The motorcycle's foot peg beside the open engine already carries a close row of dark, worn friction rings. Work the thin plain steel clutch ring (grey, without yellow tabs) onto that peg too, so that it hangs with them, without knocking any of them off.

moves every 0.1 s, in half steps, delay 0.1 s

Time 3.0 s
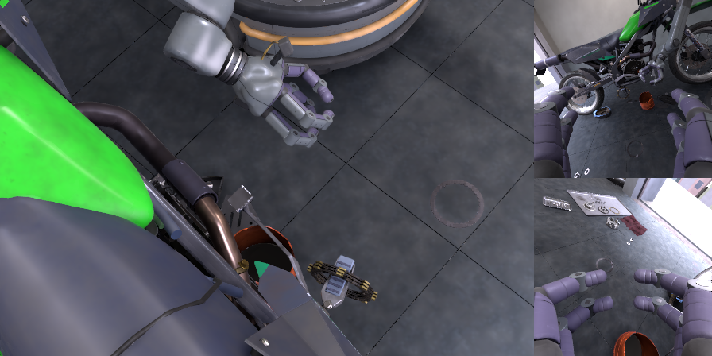C564 R509786416578559479508458410034t522471656i522524656m478524656r478476656e397665464 L604746476432507427433537565151t522588676i522412676m478412676r478588676e606702615

R548520493494474526500t500505500
R548520496494476526500t500504499i500499499m500499499r500501499
R548518496494476526500t500505499i500496498m500496498r500504498
R548520496497476526500t500500499i500498499m500498499r500502499
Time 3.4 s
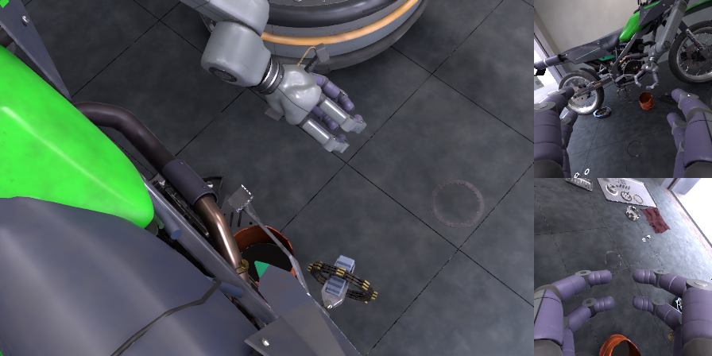C564 R519791415568573489533457416027t522477656i522523656m478523656r478477656e404673461 L604746476432507427433537565151t522588676i522412676m478412676r478588676e606702615

R549520494495476525500t500500501i500501501m500501501r500499501
R549522497494476526500t500499501
R549522497494476526500
R549522494494476526500
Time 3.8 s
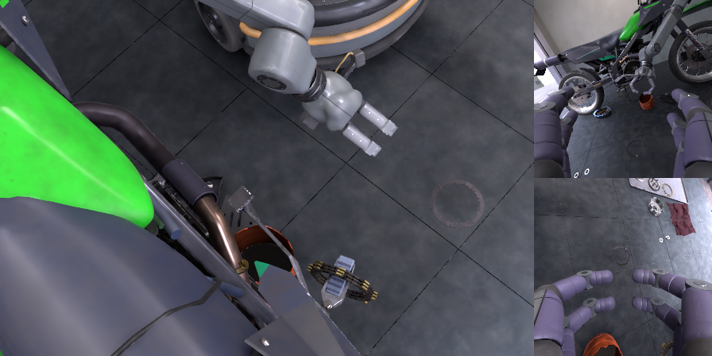C564 R530796414554584498556462426026t522477656i522522656m478522656r478478656e415683457 L604746476432507427433537565151t522588676i522412676m478412676r478588676e606702615

R551524496494474526500
R554522495494474526500
R555524497494476526500
R555526497494476526500
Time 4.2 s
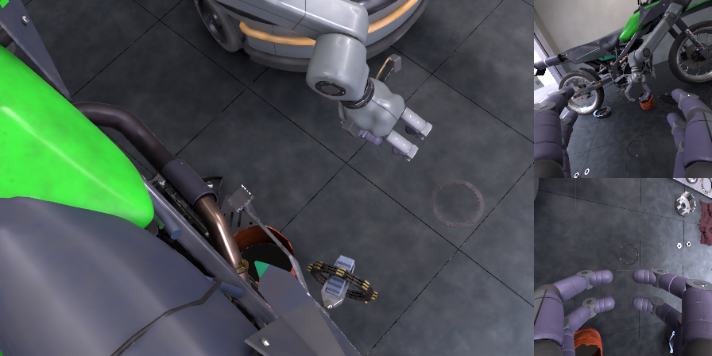C564 R541802413536593503576472441026t522477656i522523656m478523656r478477656e432692453 L604746476432507427433537565151t522588676i522412676m478412676r478588676e606702615

R555528497492476525500
R558528497492476525500
R559532498492476525500
R559534498493478523500
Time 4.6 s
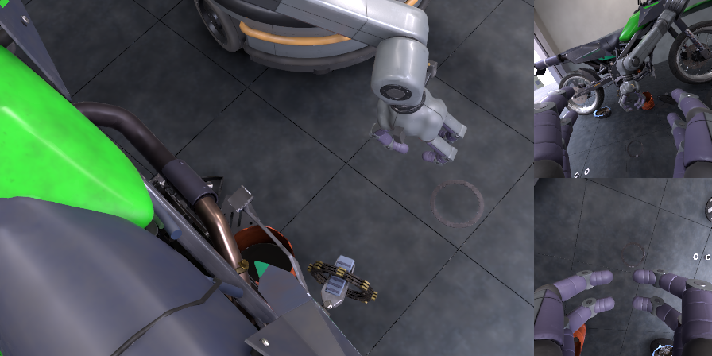C564 R552808413518598503590485458026t522477656i522523656m478523656r478477656e455698451 L604746476432507427433537565151t522588676i522412676m478412676r478588676e606702615

R552534497495480522500
R542530496495482519500
R527524499495488512500
R514516502496494507500
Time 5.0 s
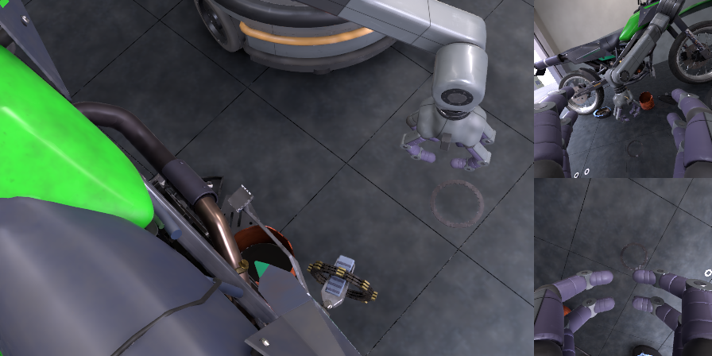C564 R562816412502600501596498472026t522477656i522523656m478523656r478477656e475700453 L604746476432507427433537565151t522588676i522412676m478412676r478588676e606702615

R506508500
hold
hold
hold
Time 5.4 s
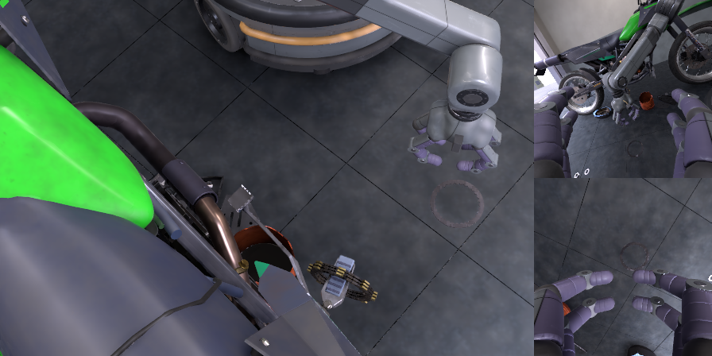C564 R564817412500600500597500474026t522477656i522523656m478523656r478477656e478700453 L604746476432507427433537565151t522588676i522412676m478412676r478588676e606702615

hold
R500504500 L500498500
R500510500e498504496 Le502506504
R499514502e495512493 Le503510505
R500516500e495518496 Le505512507
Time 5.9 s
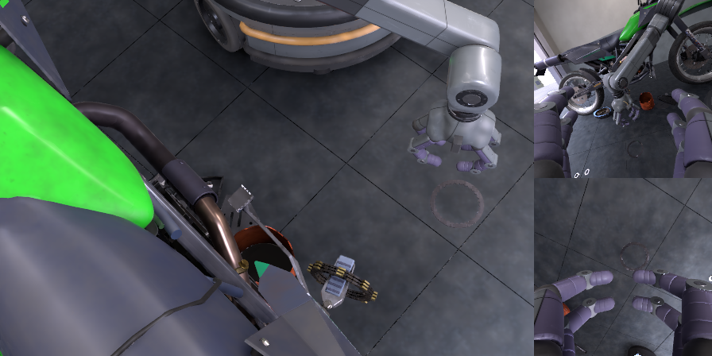C564 R564819412500600500596500474026t522477656i522523656m478523656r478477656e478701453 L604746476432507427433537565151t522588676i522412676m478412676r478588676e607703615

R500520500e498520499 Le505512507
R500524500e500524500 Le505516510
R500528500e497530500 Le505518510
R500532500e497534500 Le507522511
